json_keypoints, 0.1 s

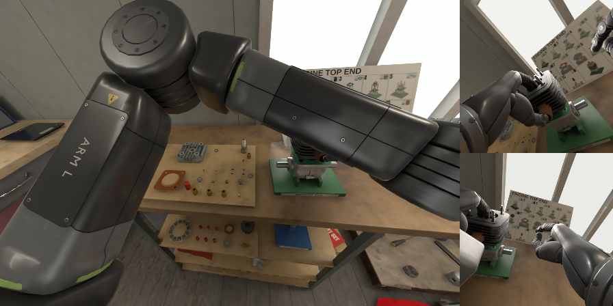R 528 -193 180, 29 49 -82, 92 9 38, 0, tips 33 78 94, 29 110 121, 5 40 64, -10 38 59, -22 37 55. L 521 -30 188, 51 21 -84, -79 -29 -55, 55, tips 14 -5 124, 23 -75 126, 7 -74 126, -10 -43 56, -22 -42 51. Base. Head 25 30. Camera 168 35 410, 68 37 -64, 41 -91 -8
{"right": {"points": [492.9, -251.5, 278.9, 519.0, -194.1, 176.3, 537.4, -192.3, 184.0], "thumb": [32.6, 77.8, 94.4], "index": [29.2, 109.7, 121.1], "middle": [5.3, 39.8, 64.4], "ring": [-9.8, 38.0, 58.9], "little": [-22.0, 37.0, 55.0]}, "left": {"points": [460.2, -55.2, 288.8, 491.8, -40.6, 168.0, 550.3, -19.2, 208.9], "thumb": [14.2, -5.0, 124.4], "index": [22.6, -75.4, 125.5], "middle": [6.9, -73.8, 126.2], "ring": [-10.1, -42.8, 55.6], "little": [-21.8, -41.5, 50.6]}, "base": [0.0, 0.0, 0.000], "head": [0.436, 0.525]}

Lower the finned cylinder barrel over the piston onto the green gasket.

{"right": {"points": [493.4, -251.2, 278.3, 519.4, -193.9, 175.6, 537.8, -192.1, 183.2], "thumb": [32.5, 78.4, 94.1], "index": [29.2, 109.5, 121.2], "middle": [5.4, 39.8, 64.3], "ring": [-9.9, 37.3, 58.8], "little": [-21.5, 37.2, 55.2]}, "left": {"points": [455.9, -54.7, 288.5, 495.2, -37.2, 172.6, 541.4, -20.2, 206.1], "thumb": [16.4, -28.4, 122.6], "index": [22.7, -69.2, 124.5], "middle": [5.6, -65.4, 123.3], "ring": [-10.6, -42.5, 55.8], "little": [-21.4, -41.5, 50.7]}, "head": [0.434, 0.525]}
